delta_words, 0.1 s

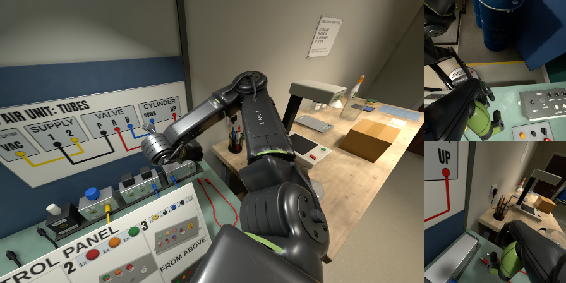R -93 391 420, -13 93 34, 75 -13 65, 13, tips 17 28 106, 18 67 107, 6 43 74, -10 40 65, -21 39 59. L -480 224 -127, -69 73 -1, -60 -56 57, 12, tips 18 -28 106, 17 -66 108, 7 -44 74, -10 -40 66, -21 -39 60. Base. Head -56 36. Camera 576, 0 59 80, 100 0 0

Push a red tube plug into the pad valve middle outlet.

R right 28 down 47 away 10 tipaway 3 cw 8 tipright 1 open 1t500499500i500501500m500500500r500500500l500500500 L right 0 open 1t500500500i500500500m500500499r500499500l500500500 B500500500 E501500
